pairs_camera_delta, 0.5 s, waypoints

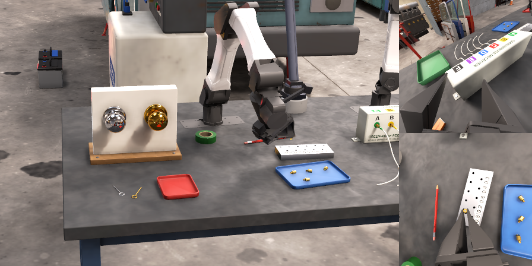R 259 0 1874, 35 66 66, 56 42 -71, 8. L 741 -113 2063, -26 68 -69, -83 20 52, 75. Camera 1603, 3 -92 -39

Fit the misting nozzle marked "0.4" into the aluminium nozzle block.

R: position x=-8 y=+6 z=+13 rotation rx=+1.7 ry=+7.9 rz=-8.1 grip=-8
